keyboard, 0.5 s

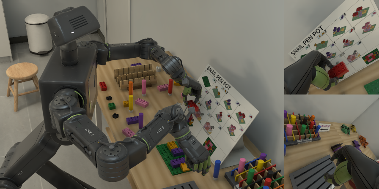R 206 960 1011, 1 100 1, 80 0 -60, 26, tips 15 18 124, 15 75 125, 6 44 74, -10 40 66, -21 39 60. L 233 962 1437, 0 100 0, -94 0 -35, 16, tips 15 -24 124, 15 -66 126, 7 -45 63, -10 -42 56, -22 -42 51. Base. Camera 1143, 1 54 84, 100 -2 0

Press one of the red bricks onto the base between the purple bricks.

R> s1 L> a7 f44 s63 k1 j3 x15
